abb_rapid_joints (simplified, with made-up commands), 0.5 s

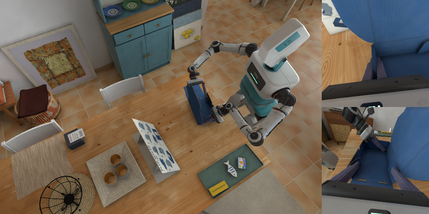R joints 54 50 -72 82 -45 58 -89, 479 -103 54, -2 89 -46, 100 3 0, 124. L joints 66 33 -103 116 8 -83 101, 521 112 20, 78 2 -62, 3 -100 0, 9. Torso joints 306. Base. Camera 976 693 1429, -10 -49 -86, -97 22 -1
T_ROB_R: MoveAbsJ [54.3,50.0,-72.5,82.3,-45.3,57.5,-88.9], v10, fine, tool0;
T_ROB_R: g_MoveTo 123.7;
T_ROB_L: MoveAbsJ [66.4,33.4,-102.8,116.5,7.8,-82.5,100.7], v10, fine, tool0;
T_ROB_L: g_MoveTo 9.3;
Set_torso [305.6];
Set_base [0.0,0.0,0.0];

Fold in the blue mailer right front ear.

T_ROB_R: MoveAbsJ [53.0,54.4,-70.0,80.0,-42.7,62.8,-92.7], v150, fine, tool0;
T_ROB_R: g_MoveTo 83.6;
T_ROB_L: MoveAbsJ [66.7,34.7,-102.8,117.1,7.8,-81.3,100.1], v20, fine, tool0;
T_ROB_L: g_MoveTo 0.0;
Set_base [-0.1,-0.1,0.0];
